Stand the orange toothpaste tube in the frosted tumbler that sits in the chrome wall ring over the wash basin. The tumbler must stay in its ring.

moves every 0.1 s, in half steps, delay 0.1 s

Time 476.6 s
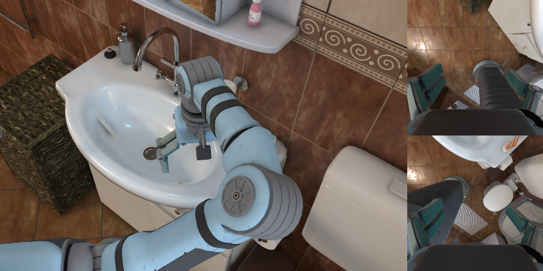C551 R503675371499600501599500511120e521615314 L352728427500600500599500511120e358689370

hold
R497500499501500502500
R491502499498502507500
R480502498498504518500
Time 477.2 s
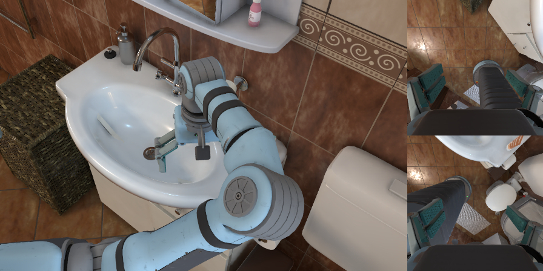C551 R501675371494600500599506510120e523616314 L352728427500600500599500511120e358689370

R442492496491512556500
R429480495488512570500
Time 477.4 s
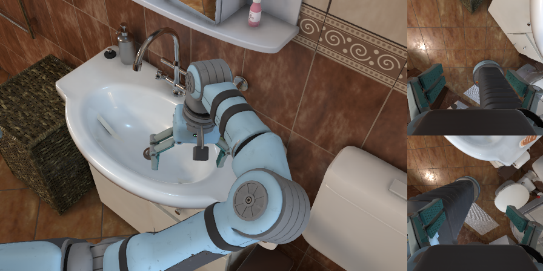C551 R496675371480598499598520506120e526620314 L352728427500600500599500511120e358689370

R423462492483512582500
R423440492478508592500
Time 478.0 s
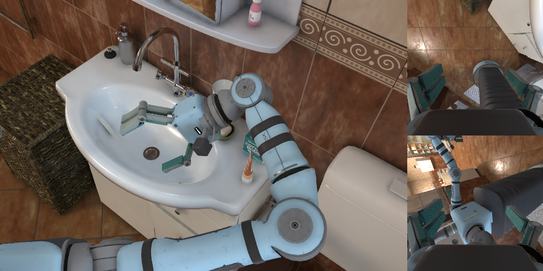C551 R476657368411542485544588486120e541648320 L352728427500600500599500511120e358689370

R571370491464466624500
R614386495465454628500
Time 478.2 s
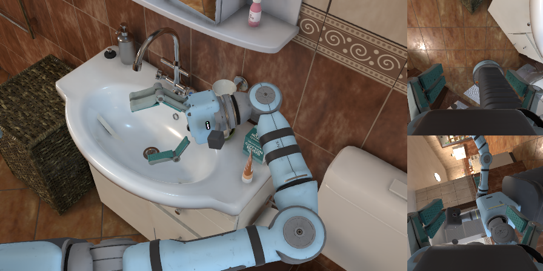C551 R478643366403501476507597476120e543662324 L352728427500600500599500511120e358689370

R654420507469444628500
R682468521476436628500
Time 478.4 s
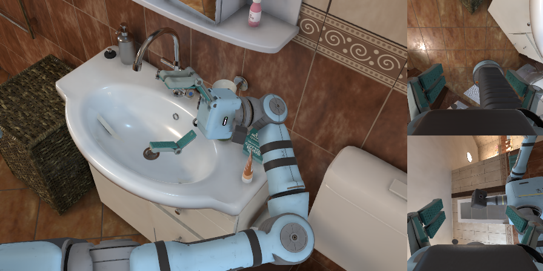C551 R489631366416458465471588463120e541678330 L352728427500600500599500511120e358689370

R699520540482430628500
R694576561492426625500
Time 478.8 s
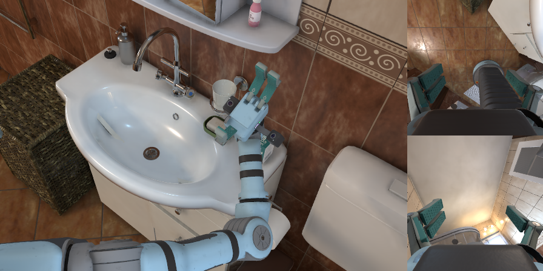C551 R527632373496412454439539431120e526704344 L352728427500600500599500511120e358689370

R586696610506436612500
R536710614509442607500
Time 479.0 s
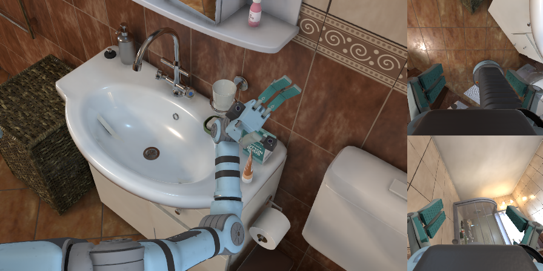C551 R542650383543420458447516416120e513714350 L352728428500600500599500511120e358689370

R490716613509446602500
R450708608511452595500
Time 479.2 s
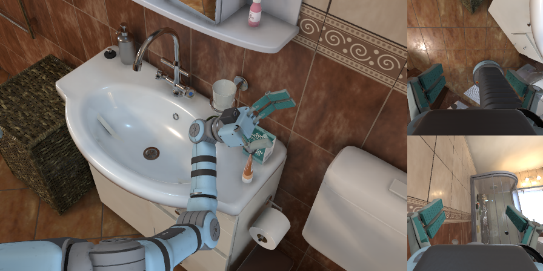C551 R547670395575443468462501408120e500719355 L352728428500600500599500511120e358689370

R423684596510458585500
R405662583507464576500
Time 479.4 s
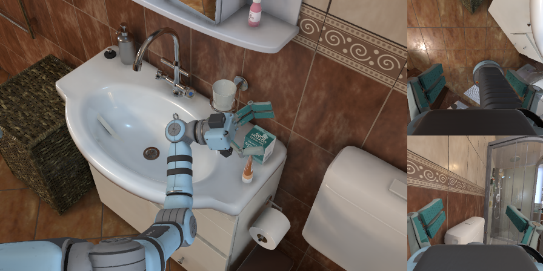C551 R542692406594471481478495403120e488722358 L352728428500600500599500511120e358689370

R401628563505472564500
R408600548503478552500
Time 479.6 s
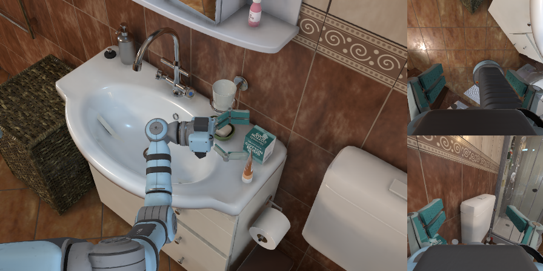C551 R532709415600497493492493401120e478723360 L352728428500600500599500511120e358689370

R423576534503484541500
R448546520503490527500
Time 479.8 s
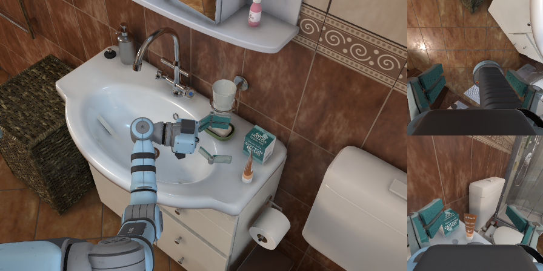C551 R522720420599515500501493400120e470722361 L352728428500600500599500511120e358689370

R472524510501494515500
hold
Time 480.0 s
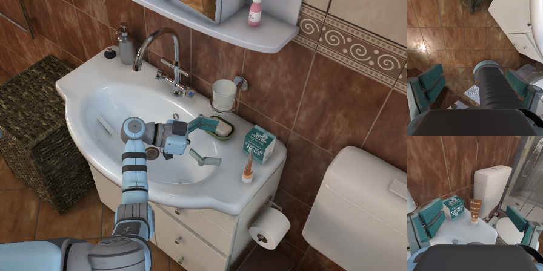C551 R516725422597525504505495400120e467722361 L352728428500600500599500511120e358689370

hold
hold
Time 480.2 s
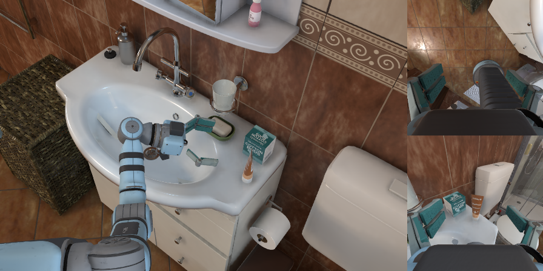C551 R515726423596527505507495400120e466722361 L352728428500600500599500511120e358689370

hold
R530514501500504506470
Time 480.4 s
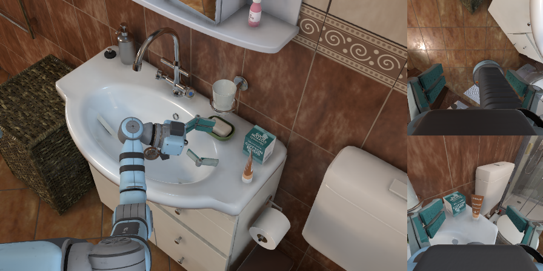C551 R515726423596527505507495400120e466722361 L352728427500600500599500511120e358689370

R561528500500510513465
R582538498500514519500
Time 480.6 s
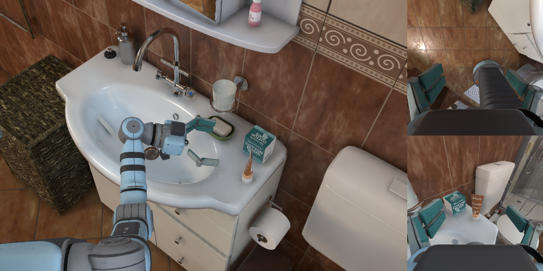C551 R517727423596528504506495400120e468722362 L351728427500600500599500511120e358689370

R583538497501516523473
R572532495501514521500
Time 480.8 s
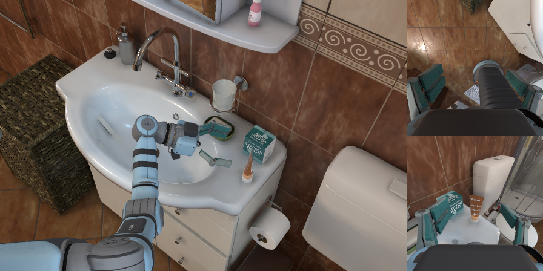C551 R526731423594534499501495400093e474720364 L351728427500600500599500511120e358689370

R558524495501510516500
R540516495
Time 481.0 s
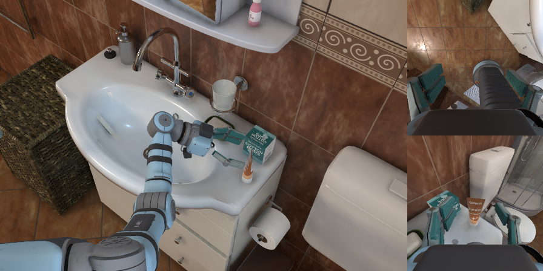C551 R534735423591540494495495400084e480716366 L352728428500600500599500511120e358689370

R530510496
R516506499
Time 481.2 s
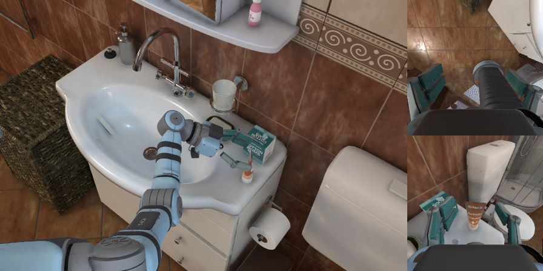C551 R538736422590543492494495400084e483715367 L352728428500600500599500511120e358689370

R506502500
hold
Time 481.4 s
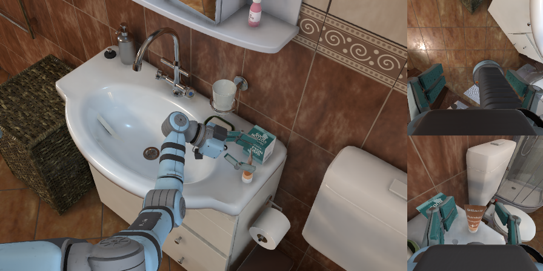C551 R540737422590543492494495400084e484715366 L352728427500600500599500511120e358689370

hold
R500498500500500500460
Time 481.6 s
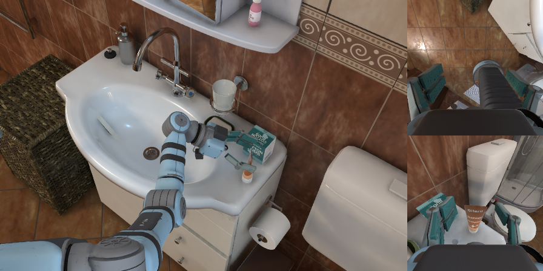C551 R540737422590544492494495400084e485715366 L352728427500600500599500511120e358689370

R500498500500500500460
R500500500500500500460
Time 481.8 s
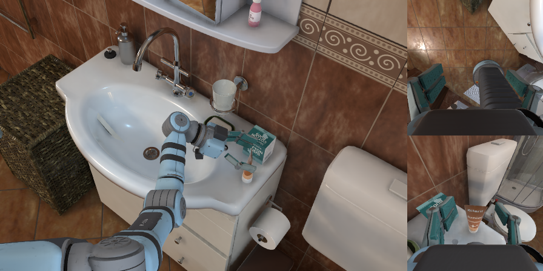C551 R540737422590544492494495400082e485715366 L352728428500600500599500511120e358689370

R499500498500500500460
R499500498500500500460
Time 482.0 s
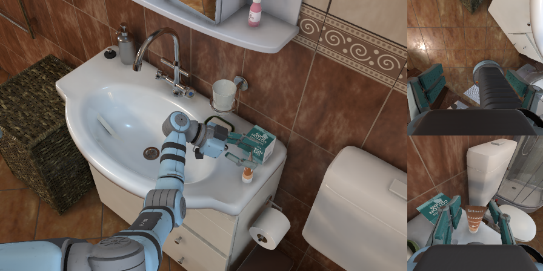C551 R540737422590544492494495400049e485715366 L352728427500600500599500511120e358689370

R500500500500500500490
R500500500500500500490
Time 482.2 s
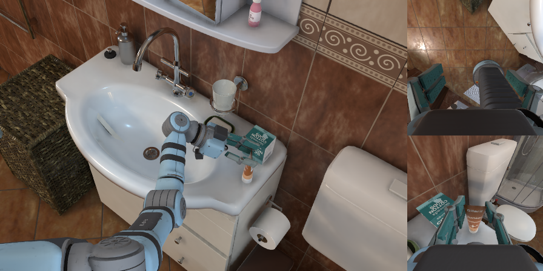C551 R540737422590544492494495400042e485715366 L352728428500600500599500511120e358689370

R500500500500500500490
hold
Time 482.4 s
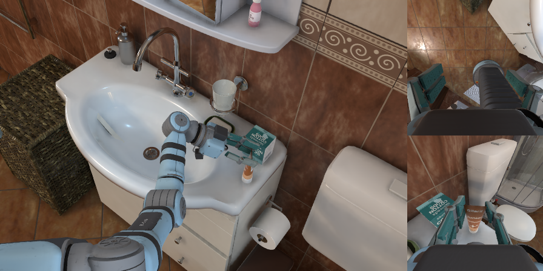C551 R540737422590544492494495400042e485715366 L352728427500600500599500511120e358689370

hold
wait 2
R500478500
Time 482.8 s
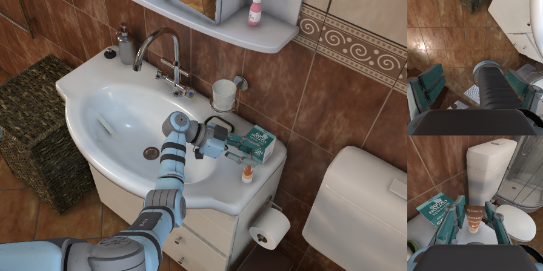C551 R540737422590544492494495400042e485715366 L352728427500600500599500511120e358689370

R499454504499496498500
R491434518500488494500
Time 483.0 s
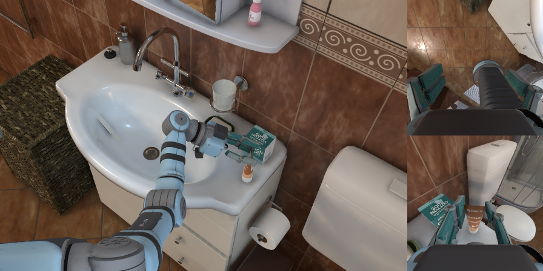C551 R540734422590544493495495400042e485715366 L352728428500600500599500511120e358689370

R479424532501480489500
R468418549502474487500
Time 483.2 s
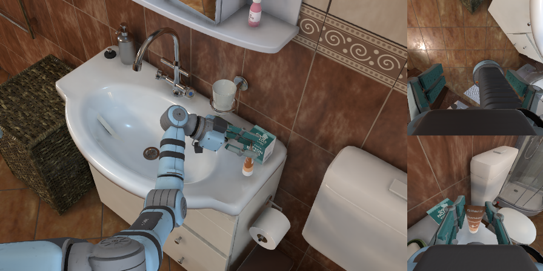C551 R539728424591542498500495400042e485715366 L352728428500600500599500511120e358689370

R463418559501474485500
R463422565503474484500
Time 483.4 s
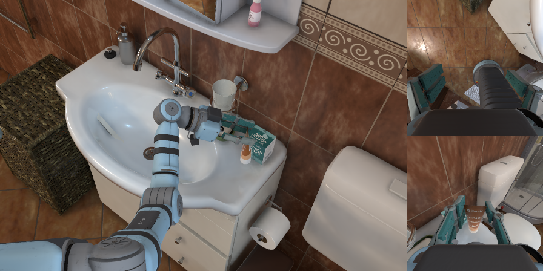C551 R536719430592538506509495400042e483714367 L352728427500600500599500511120e358689370

R468418568503472484500
R479412564503470484500
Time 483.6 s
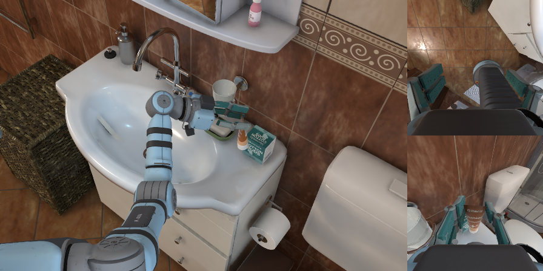C551 R532711436593533515517495402042e479712370 L352728428500600500599500511120e358689370

R491406556502470482500
R508400542502470480500
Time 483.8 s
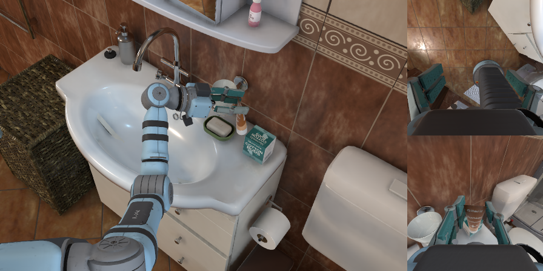C551 R530702443593528524526495404042e478709372 L352729428500600500599500511120e358689370

R517400532500470481500
R498418537501468485500
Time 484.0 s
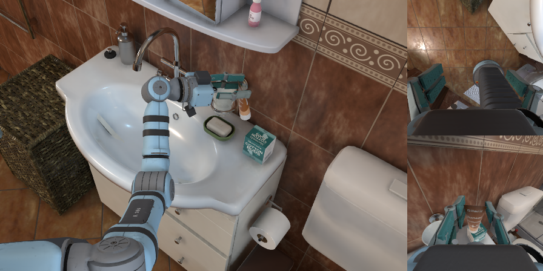C551 R531692447592522533536493407042e478707373 L352729428500600500599500511120e358689370

R469444551503466491500
R442476560503468497500
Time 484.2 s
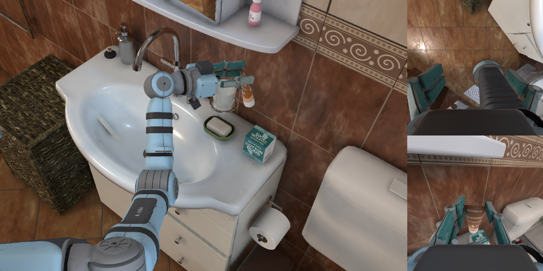C551 R530685451588518543545491411042e480705374 L352728427500600500599500511120e358689370

R431496559504470501500
R432508550504476501500
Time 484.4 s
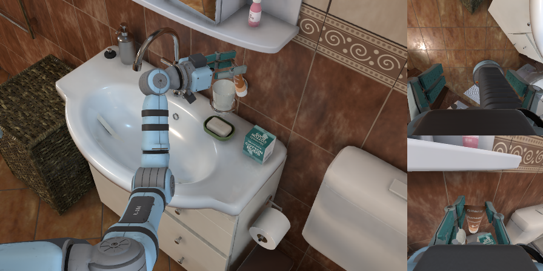C551 R524683457584518552554492416042e478704375 L352728427500600500599500511120e358689370

R447508537503482503500
R469506521503488501500
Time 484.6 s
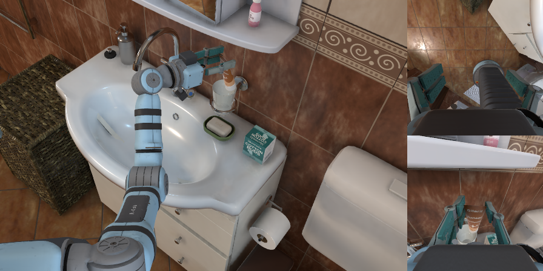C551 R517684461579517558560493420042e475704375 L352729428500600500599500511120e358689370

hold
R498500501500498500500
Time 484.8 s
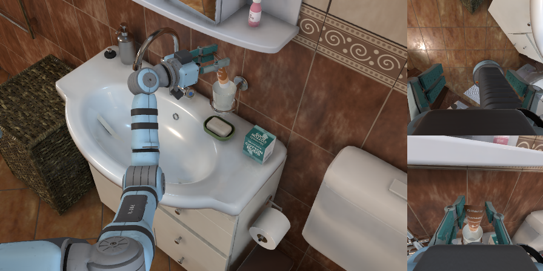C551 R515684463577517561563494422042e473704376 L352729428500600500599500511120e358689370

hold
hold
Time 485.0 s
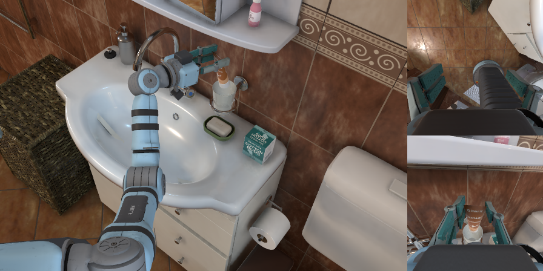C551 R515684463577517561563494423042e473704375 L352728427500600500599500511120e358689370

R508526506494500508500
R516552511489500516500
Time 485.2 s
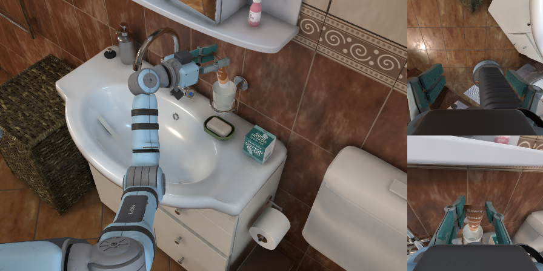C551 R515685463577518561563494423042e473704375 L352728428500600500599500511120e358689370

R522568516484500520500
R522574516482500523500
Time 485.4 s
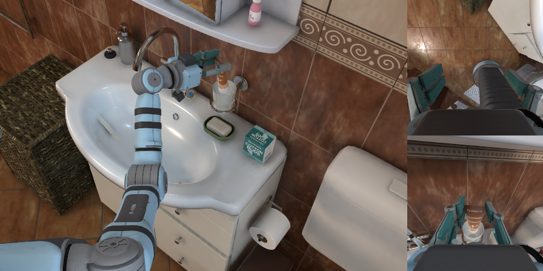C551 R517691465576525560563494423042e475703376 L352728427500600500599500511120e358689370

R519566513484500520500
R516556509487500517500
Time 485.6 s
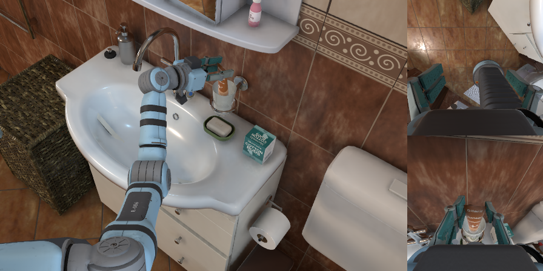C551 R520699467574535558563494423042e476701377 L352728428500600500599500511120e358689370

R511542507492498513500
R506534504494498508500
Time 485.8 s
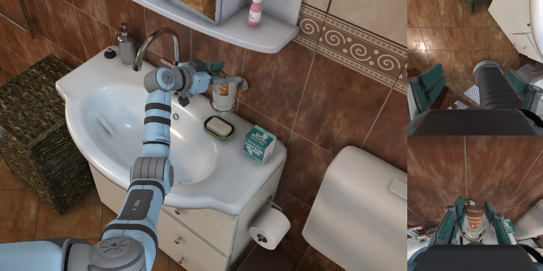C551 R521704468572541556564494423042e478699378 L352728428500600500599500511120e358689370

R503526501
R499520498
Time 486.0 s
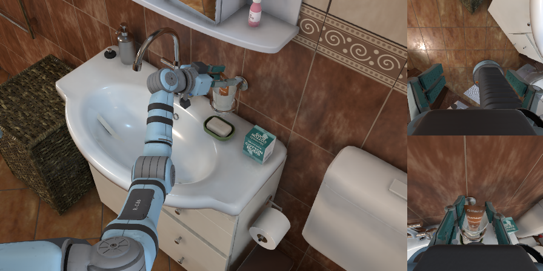C551 R522707468570543556564494424042e479698378 L352728428500600500599500511120e358689370

R499512498
hold
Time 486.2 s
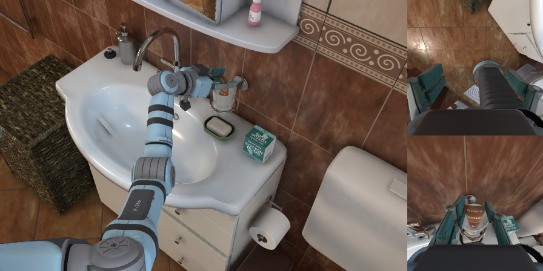C551 R521709468570544556564494424042e479699378 L352728428500600500599500511120e358689370

hold
R500500500500500500522
